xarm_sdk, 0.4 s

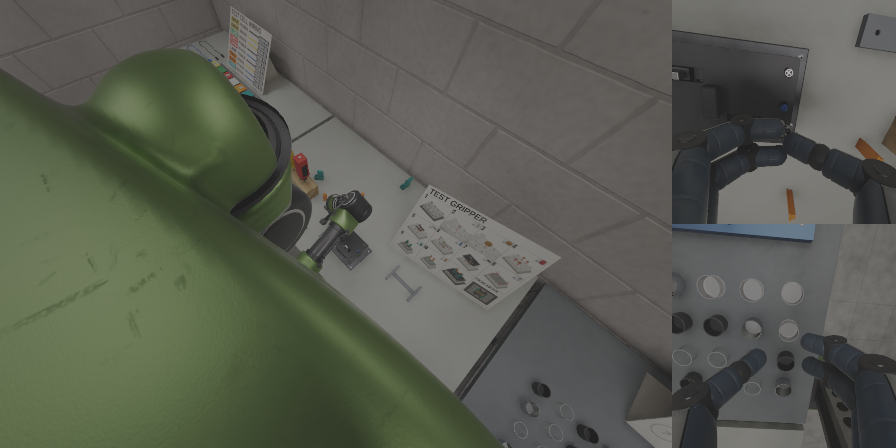R 250 -690 179, 0 0 -100, -99 -17 0, 30, tips 0 -24 146, 12 23 146, -12 23 146. L 332 341 101, 0 7 -100, -3 100 7, 0, tips 0 8 129, 12 -9 131, -12 -4 129. Base. Camera 72 44 889, 29 33 -90, 75 -66 0
right.set_servo_cartesian([249.9, -689.9, 178.9, 179.8, 0.2, -80.3])
right.set_gripper_position(200)
right.move_thumb(0.0, -24.1, 145.7)
right.move_index(11.5, 22.8, 146.4)
right.move_middle(-11.5, 22.8, 146.4)
left.set_servo_cartesian([332.4, 340.5, 101.4, 175.8, 0.3, -178.3])
left.set_gripper_position(0)
left.move_thumb(0.0, 7.8, 129.3)
left.move_index(11.5, -8.7, 130.9)
left.move_middle(-11.5, -4.5, 129.1)
base.move(0.0, 0.0, 0.0)

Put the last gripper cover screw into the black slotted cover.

right.set_servo_cartesian([249.9, -689.8, 179.0, 179.8, 0.1, -80.3])
right.set_gripper_position(205)
right.move_thumb(0.0, -24.3, 145.8)
right.move_index(11.5, 23.4, 146.9)
right.move_middle(-11.5, 23.4, 146.9)
left.set_servo_cartesian([326.4, 275.4, 105.4, 173.5, 0.4, -191.8])
left.move_thumb(0.0, 5.6, 127.0)
left.move_index(11.5, -3.9, 128.2)
left.move_middle(-11.5, -5.0, 129.0)
base.move(-0.1, 0.0, 0.0)
